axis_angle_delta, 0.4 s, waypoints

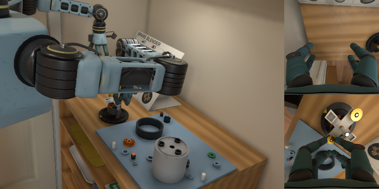R 465 -61 95, 0 0 -100, 91 41 0, 17, tips 18 -17 130, 19 16 130, -19 6 128, -19 -6 128. L 584 234 160, 0 0 -100, -31 -95 1, 91, tips 18 53 131, 19 -54 131, -19 -53 131, -19 53 131. Base. Camera -208 -672 577, 71 55 -44, 65 -75 10

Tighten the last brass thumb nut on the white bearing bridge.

right position: -2.0 0.2 0.0; rotation: 0.00 0.00 -1.00 62.3; gripper: 0.2; thumb: 0.0 0.9 -0.3; index: 0.0 -1.6 -0.6; middle: 0.0 -0.7 -0.4; ring: 0.0 0.8 -0.3
left position: 0.0 0.0 0.0; rotation: 0.94 -0.33 0.08 0.1; gripper: 9.1; index: 0.0 0.0 0.0; middle: 0.0 0.0 0.0; ring: 0.0 0.0 0.0
base: 0.0 0.0 0.0
